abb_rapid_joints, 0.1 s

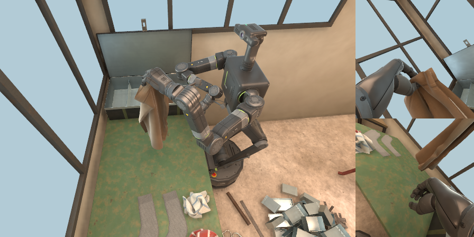R joints 79 1 -94 130 31 -103 96, 285 112 978, 16 7 -98, 89 42 18, 10, tips 15 34 125, 21 59 126, 4 60 125, -12 60 122, -28 62 109. L joints 84 35 -10 83 84 -78 -11, 537 230 1422, 51 -57 -64, -44 47 -76, 4, tips 15 -37 124, 22 -55 126, 10 -57 128, -13 -48 122, -27 -49 109. Torso joints 322. Base. Camera 489 870 1933, -7 -64 -77, -99 11 0
T_ROB_R: MoveAbsJ [79.4,1.2,-94.0,129.6,31.0,-102.8,95.7], vmax, fine, tool0;
T_ROB_R: g_MoveTo 10.3;
T_ROB_R: Set_thumb [15.4,34.2,124.7];
T_ROB_R: Set_index [21.1,59.2,125.5];
T_ROB_R: Set_middle [4.2,59.8,125.2];
T_ROB_R: Set_ring [-12.3,59.8,122.0];
T_ROB_R: Set_little [-27.8,61.9,109.5];
T_ROB_L: MoveAbsJ [84.0,34.6,-9.9,82.8,83.7,-77.6,-10.9], vmax, fine, tool0;
T_ROB_L: g_MoveTo 3.9;
T_ROB_L: Set_thumb [14.7,-36.9,123.9];
T_ROB_L: Set_index [21.7,-55.0,126.5];
T_ROB_L: Set_middle [9.8,-56.6,128.4];
T_ROB_L: Set_ring [-12.8,-47.7,121.8];
T_ROB_L: Set_little [-27.4,-49.1,109.3];
Set_torso [322.2];
Set_base [0.0,0.0,0.0];

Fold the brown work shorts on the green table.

T_ROB_R: g_MoveTo 10.6;
T_ROB_R: Set_index [21.1,59.2,126.0];
T_ROB_R: Set_middle [4.2,59.9,125.2];
T_ROB_R: Set_little [-27.0,61.8,109.5];
T_ROB_L: MoveAbsJ [84.1,34.7,-9.8,82.8,83.7,-77.6,-10.9], vmax, fine, tool0;
T_ROB_L: g_MoveTo 0.0;
T_ROB_L: Set_thumb [20.6,-75.1,103.3];
T_ROB_L: Set_index [19.0,-30.3,114.5];
T_ROB_L: Set_middle [5.3,-39.0,119.1];
T_ROB_L: Set_ring [-12.9,-47.7,121.2];
T_ROB_L: Set_little [-27.5,-49.0,109.3];
Set_base [-0.1,0.0,0.0];
